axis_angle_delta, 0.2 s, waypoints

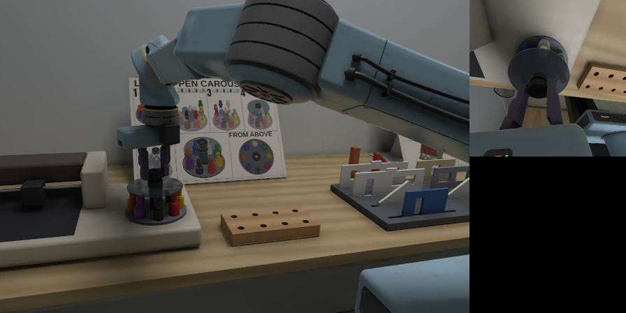R 452 475 128, 0 0 -100, 38 -92 0, 30. Camera -221 527 358, 92 -27 -29, -27 -96 4

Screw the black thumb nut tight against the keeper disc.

position: 0.1 -0.1 -0.1; rotation: 0.40 0.87 0.29 0.6; gripper: 3.8
